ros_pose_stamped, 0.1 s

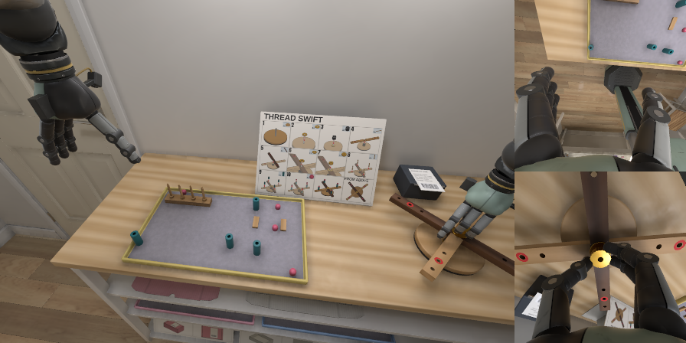R 590 -503 102, -2 3 -100, -70 72 3, 22, tips 0 -20 145, 23 14 145, 0 20 146, -23 77 145. L 470 366 355, 0 0 -100, 0 -100 0, 126, tips 0 76 145, 23 -74 147, 0 -74 147, -23 -74 147. Base. Camera 140 10 614, 77 9 -64, 11 -99 0
right_pose: {position: {x: 0.5902, y: -0.5032, z: 0.1022}, orientation: {x: 0.376, y: -0.926, z: -0.016, w: 0.002}}
right_gripper: {position: 0.0219}
right_thumb: {thumb_x: 0.0000, thumb_y: -0.0196, thumb_z: 0.1446}
right_index: {index_x: 0.0230, index_y: 0.0137, index_z: 0.1448}
right_middle: {middle_x: 0.0000, middle_y: 0.0200, middle_z: 0.1462}
right_ring: {ring_x: -0.0230, ring_y: 0.0774, ring_z: 0.1450}
left_pose: {position: {x: 0.4703, y: 0.3662, z: 0.3546}, orientation: {x: 1.000, y: 0.000, z: -0.001, w: 0.000}}
left_gripper: {position: 0.1261}
left_thumb: {thumb_x: 0.0000, thumb_y: 0.0757, thumb_z: 0.1449}
left_index: {index_x: 0.0230, index_y: -0.0741, index_z: 0.1465}
left_middle: {middle_x: 0.0000, middle_y: -0.0741, middle_z: 0.1465}
left_ring: {ring_x: -0.0230, ring_y: -0.0741, ring_z: 0.1465}
base: {forward: 0.0000, left: 0.0000, turn_left: 0.000}

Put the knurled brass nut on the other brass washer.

right_pose: {position: {x: 0.5900, y: -0.5067, z: 0.1023}, orientation: {x: 0.163, y: -0.987, z: -0.018, w: 0.003}}
right_gripper: {position: 0.0068}
right_thumb: {thumb_x: 0.0000, thumb_y: -0.0099, thumb_z: 0.1411}
right_index: {index_x: 0.0230, index_y: 0.0097, index_z: 0.1435}
right_middle: {middle_x: 0.0000, middle_y: 0.0093, middle_z: 0.1431}
right_ring: {ring_x: -0.0230, ring_y: 0.0773, ring_z: 0.1450}
left_pose: {position: {x: 0.4704, y: 0.3659, z: 0.3550}, orientation: {x: 1.000, y: 0.000, z: -0.001, w: 0.000}}
